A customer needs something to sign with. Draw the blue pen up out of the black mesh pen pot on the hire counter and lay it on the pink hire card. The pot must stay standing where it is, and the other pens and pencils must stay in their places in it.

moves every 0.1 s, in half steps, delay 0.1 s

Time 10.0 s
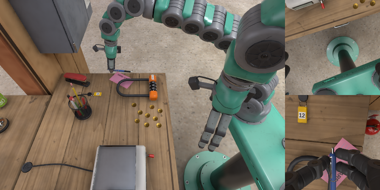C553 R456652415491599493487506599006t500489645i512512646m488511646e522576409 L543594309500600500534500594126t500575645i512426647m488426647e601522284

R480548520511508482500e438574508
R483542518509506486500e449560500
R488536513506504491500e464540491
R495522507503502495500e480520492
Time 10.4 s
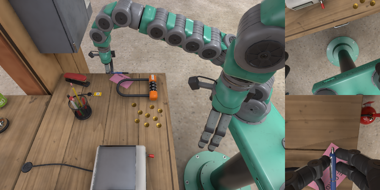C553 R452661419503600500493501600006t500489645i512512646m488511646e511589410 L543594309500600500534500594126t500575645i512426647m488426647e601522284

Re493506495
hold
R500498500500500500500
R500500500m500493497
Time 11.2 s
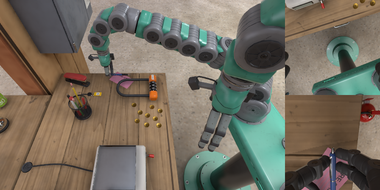C553 R452666420504600500494500600006t500489645i512512646m488511646e511589409 L543594309500600500534500594126t500575645i512426647m488426647e601522284

R502524500
R500516500
R502510500500500502500
hold
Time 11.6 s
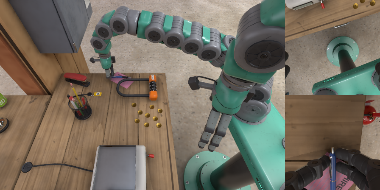C553 R452670420501600500494500600006t500489645i512512646m488511646e512589408 L543594309500600500534500594126t500575645i512426647m488426647e601522284

R500498500
hold
hold
hold
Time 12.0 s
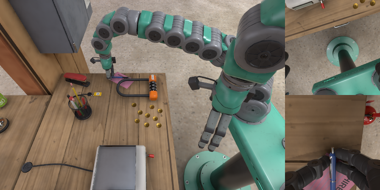C553 R452670420501600500494500600006t500489645i512512646m488511646e512588408 L543594309500600500534500594126t500575645i512426647m488426647e601522284

Rt500503499i500496498m500496498
Rt500501500i500499500m500499500
Rt500499500i500501500m500501500
Rt500498500i500502500m500502500
Rt500498500i500502500m500502500
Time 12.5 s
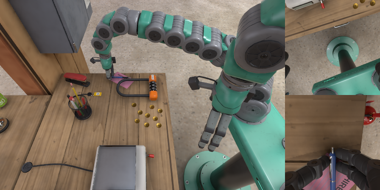C553 R452670420501600500494500600008t500487645i512513646m488512646e512588408 L543594309500600500534500594126t500575645i512426647m488426647e601522284

Rt500497500i500503500m500503500
Rt500496500i500504500m500504500
Rt500496500m500504500
Rt500497500
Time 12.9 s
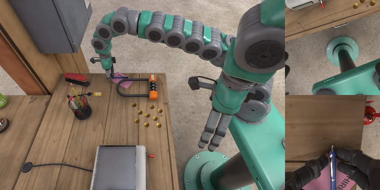C553 R452670420501600500494500600015t500484645i512516646m488515646e512588408 L543594309500600500534500594126t500575645i512426647m488426647e601522284

Rt500498500
R500496500t500495500i500505500m500505500
R500486500t500489500i500510500m500510500
R500472500t500485500i500515500m500515500
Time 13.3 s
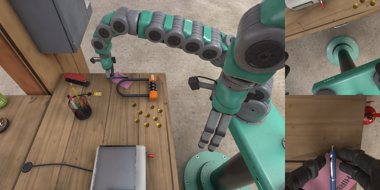C553 R452669420501600500494500600022t500480645i512519646m488519646e513588408 L543594309500600500534500594126t500575645i512426647m488426647e601522284

R502452500t500482500i500518500m500518500
R509436496t500481500i500519500m500519500
R522424489t500481500i500520500m500520500
R535418483t500481500i500520500m500520500
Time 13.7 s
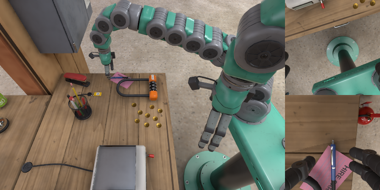C553 R453658419500600500494500600062t500459645i512539647m488538647e516580407 L543594309500600500534500594126t500575645i512426647m488426647e600522284

R545418479t500481500i500520500m500520500
R541424480t500482500i500519500m500519500
R529446484t500481500i500519500m500519500
R518470490t500484499
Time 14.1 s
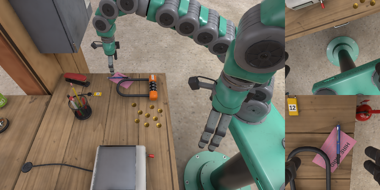C553 R462641415500600500494500600108t500437646i512562647m488562647e524566402 L543594309500600500534500594126t500575645i512426647m488426647e600522284

R507488496i500508500m500509500
Rt500496500i500503500
hold
hold
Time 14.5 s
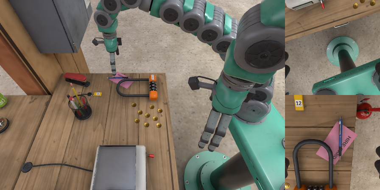C553 R463639414501600500494500600126t500424645i512574647m488574647e524565401 L543594309500600500534500594126t500575645i512426647m488426647e601522284

Rt500501500
hold
hold
hold
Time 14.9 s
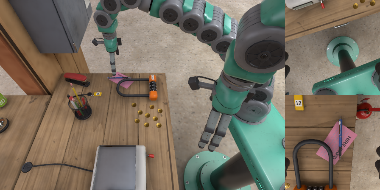C553 R463639414501600500494500600126t500425646i512574647m488574647e524565401 L543594309500600500534500594126t500575645i512426647m488426647e601522284

hold
hold
hold
hold
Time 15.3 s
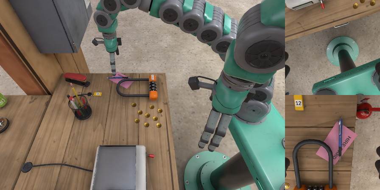C553 R463639414501600500494500600126t500425645i512574647m488574647e524565401 L543594309500600500534500594126t500575645i512426647m488426647e601522284

done
